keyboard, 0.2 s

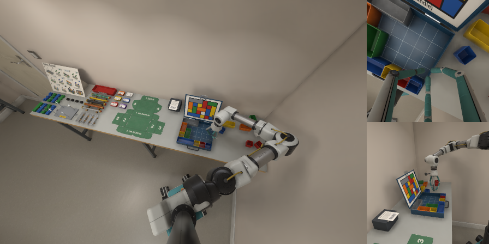R 241 1041 460, -3 100 1, 97 3 -26, 18, tips 0 -15 200, 13 8 199, -13 8 199. Base. Head -25 60. Camera 1985, 0 87 49, 100 0 0

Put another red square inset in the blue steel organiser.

> d55 r1 s9
